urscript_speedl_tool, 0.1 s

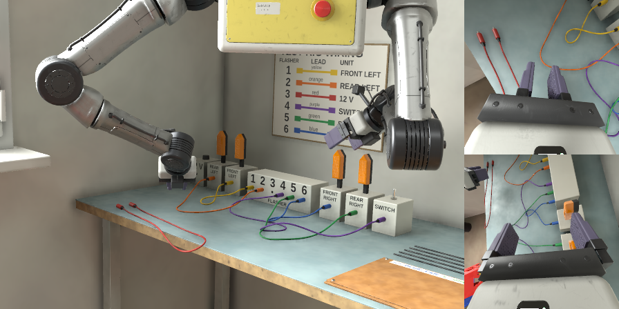R 292 229 1591, -59 61 53, 72 12 68, 94. L -140 357 1637, -8 62 78, 99 -1 10, 27. Base. Camera 456, 0 17 99, 100 -2 0

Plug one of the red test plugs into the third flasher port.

speedl(in_tool([0.000, 0.000, 0.000, 0.00, 0.00, 0.00]), a=5) # right
rq_move(0) # right
speedl(in_tool([0.064, -0.204, 0.085, 0.41, -0.02, -0.24]), a=5) # left
rq_move(183) # left
set_base([0.000, 0.000, 0.00])
